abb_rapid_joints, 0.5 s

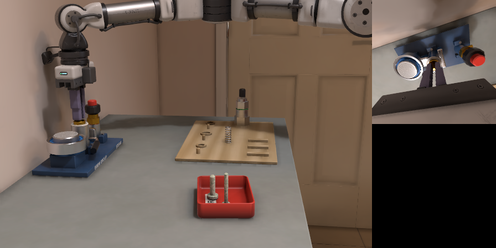R joints 24 94 -99 59 -81 85 -143, 901 57 111, 0 0 -100, -6 -100 0, 8. Torso joints 659. Base. Camera 474 1038 360, 16 -95 -26, -99 -16 -2
MoveAbsJ [24.1,94.4,-98.9,58.6,-81.5,84.5,-142.7], vmax, fine, tool0;
g_MoveTo 8.4;
Set_torso [659.4];
Set_base [0.0,0.0,0.0];

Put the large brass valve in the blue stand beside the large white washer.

MoveAbsJ [24.4,94.3,-98.9,59.1,-81.7,84.0,-142.4], vmax, fine, tool0;
g_MoveTo 26.3;
